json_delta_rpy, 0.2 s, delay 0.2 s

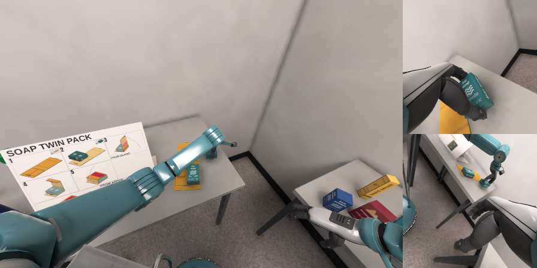R 319 -274 89, 0 0 -100, 60 80 0, 72, tips 15 3 124, 21 90 125, 4 90 125. L 604 79 45, 0 0 -100, -95 -33 0, 83, tips 15 2 124, 21 -96 125, 4 -97 125. Base. Head 14 43. Camera 144 19 584, 71 17 -68, 23 -97 0

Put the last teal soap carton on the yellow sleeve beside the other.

{"left": {"position": {"x": -32.6, "y": 22.7, "z": 9.8}, "rotation": {"roll": -0.1, "pitch": -0.2, "yaw": -0.4}, "grip": 0.72}}
